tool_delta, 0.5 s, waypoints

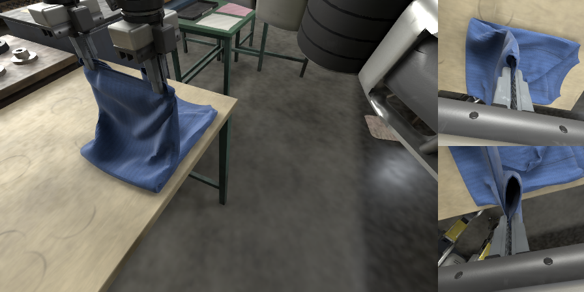R -118 231 364, -1 100 -2, 47 2 88, 4. L -292 231 457, 0 100 -1, 47 1 88, 4. Base. Head 0 49. Camera 1256, 0 75 66, 100 0 0

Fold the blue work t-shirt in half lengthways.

R507486499500500500496 L507482500500500500496 B504500498
